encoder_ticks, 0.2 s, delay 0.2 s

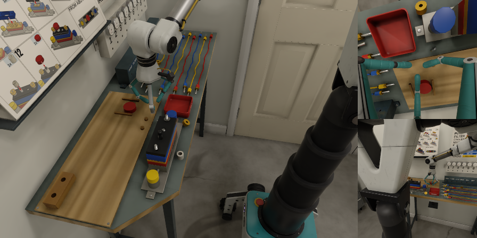R joints 79 30 -110 96 77 -67 23, 568 -104 17, 0 0 -100, 68 73 0, 31, tips 0 -22 168, 19 11 167, -19 11 167. Torso joints 502. Base. Camera 317 540 663, 16 -68 -72, -98 -21 -3
2951,2390,800,3135,2924,1291,2308,31,0,-22,168,19,11,167,-19,11,167,502,0,0,2048

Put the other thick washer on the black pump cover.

2918,2341,805,3154,2878,1284,2605,31,0,-22,167,19,11,167,-19,11,167,503,0,0,2048
